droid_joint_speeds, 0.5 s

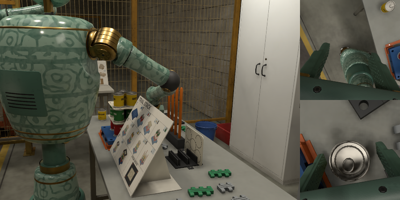R joints 47 47 -73 81 70 -53 -149, 517 -296 49, 38 15 -91, 36 -93 0, 82. L joints 118 55 -93 110 139 -117 -83, 438 260 465, 21 0 -98, 4 -100 0, 66. Torso joints 481. Base. Camera -993 -702 563, 94 26 -23, 27 -96 1

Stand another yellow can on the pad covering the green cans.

[0.00, -0.01, 0.00, -0.01, 0.00, 0.01, -0.01, 0.62, 0.00, 0.00, 0.00, 0.00, 0.00, 0.00, 0.00, 0.40, 0.000, 0.000, 0.000, 0.000]
